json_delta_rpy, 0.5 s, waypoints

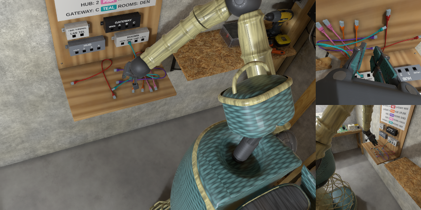R 718 45 1022, 53 -5 -84, 48 84 25, 23. Base. Camera -175 522 2260, 45 -35 -82, -46 -88 12

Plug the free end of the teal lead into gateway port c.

{"arm": {"position": {"x": 13.3, "y": 2.1, "z": -14.1}, "rotation": {"roll": 9.5, "pitch": 22.0, "yaw": -31.6}}}
